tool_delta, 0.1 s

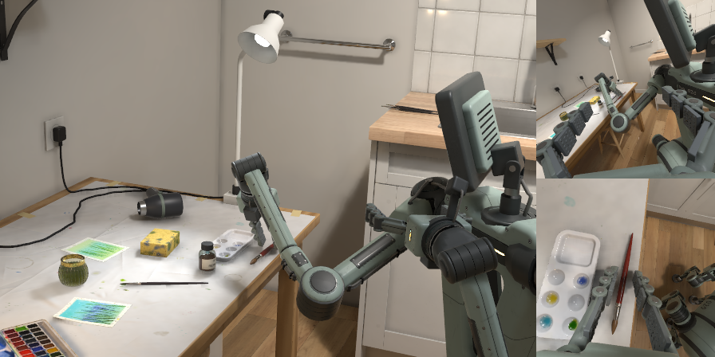R 27 720 1799, 21 86 46, 91 0 -41, 29. L 242 442 1251, -17 7 98, 98 5 17, 116. Camera 752, 1 30 95, 100 -3 0

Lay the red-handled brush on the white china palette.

R498499504500500500500
